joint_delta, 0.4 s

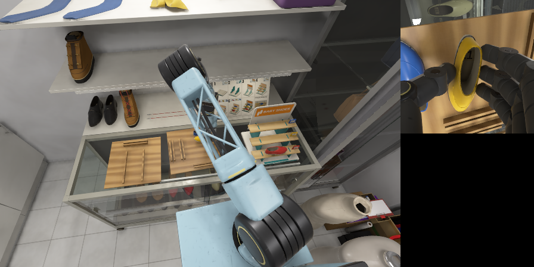R joints -20 67 -30 93 -136 -47 -24, 691 -7 984, -23 5 -97, -96 17 24, 28, tips 0 -27 176, 30 24 178, 0 24 178, -30 24 178. Torso joints 817. Base. Head -12 53. Camera 12 188 1960, 59 -12 -80, -20 -98 0

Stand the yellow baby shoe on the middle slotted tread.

R498495497502497494501485t500510497i500496498m500494498r500496499
